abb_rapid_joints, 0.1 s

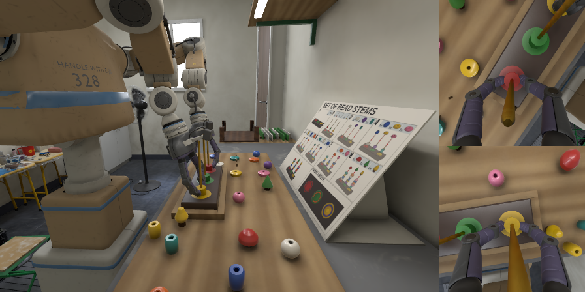R joints 100 -4 -119 105 -69 -17 -60, 379 -93 62, 34 -7 -94, -20 -98 0, 21, tips 0 -19 146, 0 18 146. L joints 104 13 -128 110 -36 -12 -145, 382 78 62, 20 -29 -94, -83 -56 0, 21, tips 0 19 146, 0 -18 146. Torso joints 511. Base. Camera 465 -577 300, -6 97 -25, 100 6 -2
T_ROB_R: MoveAbsJ [99.8,-3.9,-119.5,105.5,-69.1,-17.4,-60.0], vmax, fine, tool0;
T_ROB_R: g_MoveTo 21.0;
T_ROB_R: Set_thumb [0.0,-19.2,145.6];
T_ROB_R: Set_index [0.0,18.5,146.2];
T_ROB_L: MoveAbsJ [103.9,13.0,-128.4,109.8,-36.2,-11.9,-144.6], vmax, fine, tool0;
T_ROB_L: g_MoveTo 20.8;
T_ROB_L: Set_thumb [0.0,19.1,145.8];
T_ROB_L: Set_index [0.0,-18.3,145.8];
Set_torso [511.2];
Set_base [0.0,0.0,0.0];

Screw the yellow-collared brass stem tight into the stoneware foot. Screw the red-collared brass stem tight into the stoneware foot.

T_ROB_R: MoveAbsJ [99.2,-10.9,-119.3,94.9,-74.7,-8.2,-40.6], vmax, fine, tool0;
T_ROB_R: g_MoveTo 6.4;
T_ROB_R: Set_thumb [0.0,1.6,136.7];
T_ROB_R: Set_index [0.0,-10.0,133.0];
T_ROB_L: MoveAbsJ [105.8,13.9,-134.0,104.2,-26.9,1.8,-170.8], vmax, fine, tool0;
T_ROB_L: g_MoveTo 6.3;
T_ROB_L: Set_thumb [0.0,-1.0,137.2];
T_ROB_L: Set_index [0.0,9.6,132.9];
Set_base [0.1,0.2,0.0];
